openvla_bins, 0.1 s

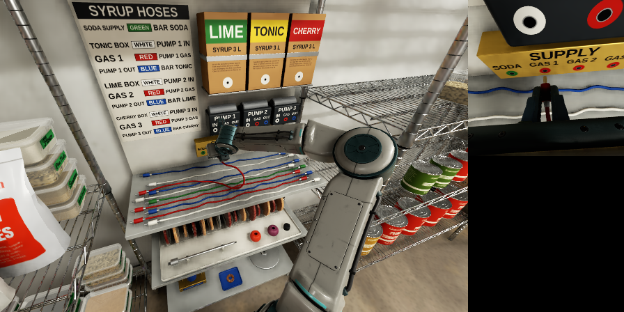R -67 -7 815, -24 20 95, 94 -19 27, 13. Base. Head -23 34. Camera 531, 0 -83 -56

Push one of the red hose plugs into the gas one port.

127 126 131 128 128 128 0 128 128 128 128 128
